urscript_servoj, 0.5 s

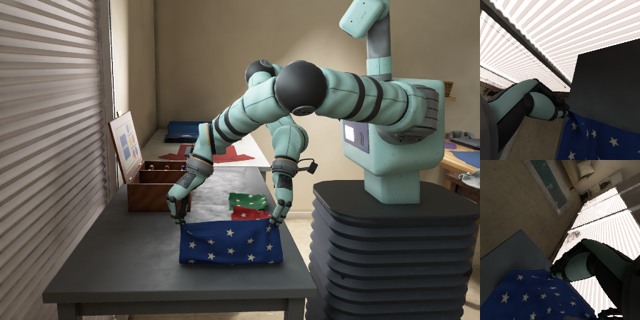R joints 116 10 -102 99 74 -46 57, 354 186 124, 23 -13 -96, 12 99 -11, 0, tips 11 35 105, 17 39 104, 2 38 105. L joints 103 50 -105 95 93 -85 148, 580 185 132, 0 -13 -99, -67 -73 10, 0, tips 12 -37 104, 18 -42 106, 4 -37 105. Torso joints 216. Base. Camera 520 1014 478, -9 -97 -24, -100 8 3
servoj([2.0278, 0.1682, -1.7729, 1.7332, 1.2913, -0.7979, 0.9968]) # right
rq_move(255) # right
set_thumb([0.011, 0.035, 0.105]) # right
set_index([0.017, 0.039, 0.104]) # right
set_middle([0.002, 0.038, 0.105]) # right
servoj([1.8022, 0.8802, -1.8413, 1.6627, 1.6159, -1.4803, 2.5904]) # left
rq_move(255) # left
set_thumb([0.012, -0.037, 0.104]) # left
set_index([0.018, -0.042, 0.106]) # left
set_middle([0.004, -0.037, 0.105]) # left
set_torso([0.216])
set_base([0.000, 0.000, 0.0000])

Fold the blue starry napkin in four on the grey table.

servoj([1.9901, 0.2226, -1.7679, 1.8003, 1.1939, -0.7969, 1.0495]) # right
set_thumb([0.015, 0.055, 0.096]) # right
set_index([0.016, 0.027, 0.098]) # right
set_middle([0.004, 0.031, 0.101]) # right
servoj([1.8156, 0.8249, -1.8541, 1.6382, 1.6362, -1.5247, 2.6241]) # left
rq_move(254) # left
set_thumb([0.015, -0.057, 0.095]) # left
set_index([0.016, -0.027, 0.098]) # left
set_middle([0.004, -0.032, 0.101]) # left
